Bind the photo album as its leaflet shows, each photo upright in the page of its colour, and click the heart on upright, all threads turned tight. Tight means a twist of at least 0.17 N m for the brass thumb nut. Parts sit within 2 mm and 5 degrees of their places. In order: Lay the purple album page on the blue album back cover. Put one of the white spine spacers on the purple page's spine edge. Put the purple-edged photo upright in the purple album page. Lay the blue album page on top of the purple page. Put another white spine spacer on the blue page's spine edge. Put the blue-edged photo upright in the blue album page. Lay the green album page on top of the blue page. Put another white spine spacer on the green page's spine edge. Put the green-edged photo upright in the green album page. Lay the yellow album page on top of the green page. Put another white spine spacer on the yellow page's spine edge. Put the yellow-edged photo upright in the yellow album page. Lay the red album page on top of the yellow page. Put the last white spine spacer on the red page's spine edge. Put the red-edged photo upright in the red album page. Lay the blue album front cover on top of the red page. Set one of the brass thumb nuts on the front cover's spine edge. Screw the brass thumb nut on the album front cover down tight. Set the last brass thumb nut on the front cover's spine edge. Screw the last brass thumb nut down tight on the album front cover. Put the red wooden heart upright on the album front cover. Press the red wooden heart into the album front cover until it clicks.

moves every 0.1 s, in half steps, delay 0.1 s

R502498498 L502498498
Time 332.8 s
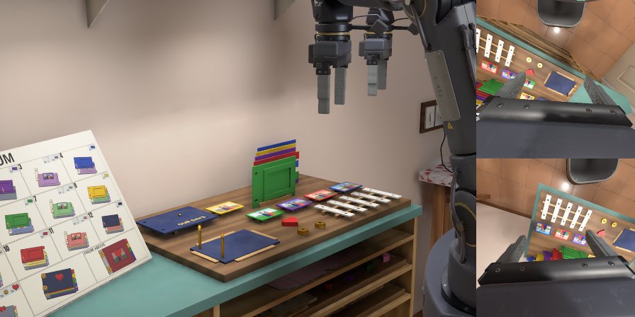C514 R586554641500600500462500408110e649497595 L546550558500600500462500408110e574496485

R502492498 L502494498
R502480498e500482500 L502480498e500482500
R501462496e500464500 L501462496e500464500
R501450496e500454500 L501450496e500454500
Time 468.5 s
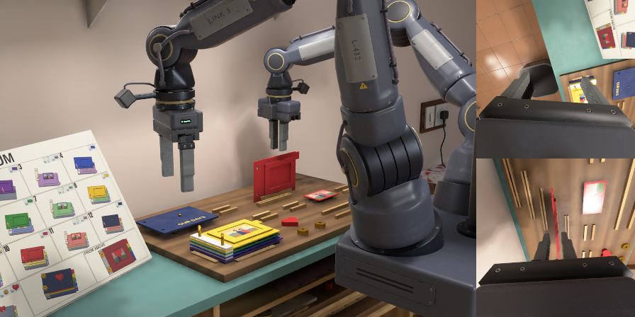C514 R526594658499600501570502428020e598512636 L474574514499600500460500592096e540482486

R502520498
R504514497
R502508500
R502504500500500500480
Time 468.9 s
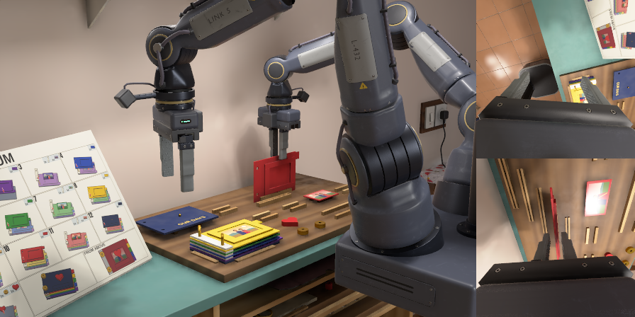C514 R526599658499600501570502428020e597514636 L474574514499600500460500592096e540482486

hold
hold
hold
hold
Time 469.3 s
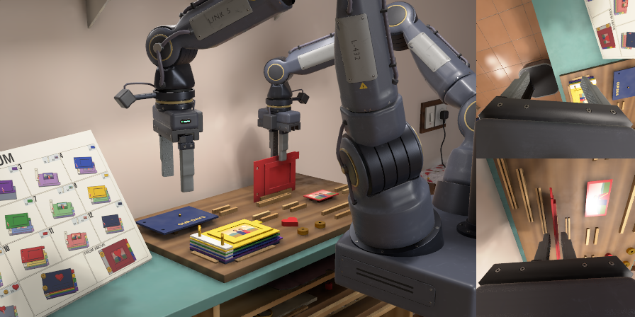C514 R526600658499600501570501428012e597514636 L474574514499600500460500592096e540482486

hold
hold
hold
R499476496
R495450493498500500500
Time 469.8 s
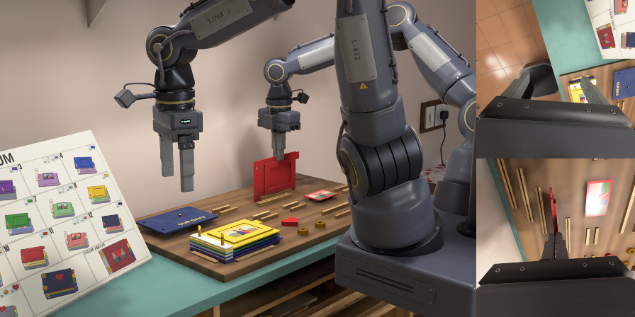C514 R526600658499600501570501428002e597514636 L474574514499600500460500592096e540482486

R491424481490506497500
R489416467479512493500
R484428442466520489500
R481454418457524484500 L503498504
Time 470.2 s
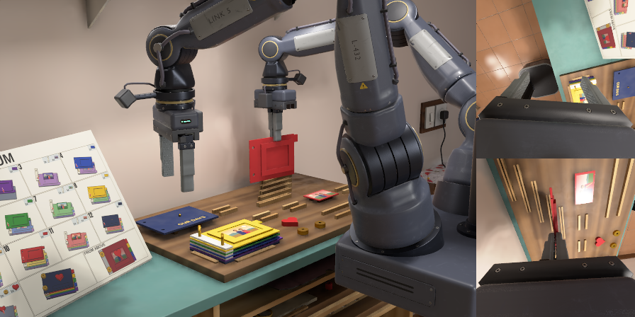C514 R523584653502600491565492424002e596512634 L474574514499600500460500592096e540482486

R483486409451528483500 L507498519502504500500
R485502409449530483500 L512498543504508501500
R488512413449528485500e479550521 L520498572506514501500
R488512415449528485500e485550522 L523496594508520501500
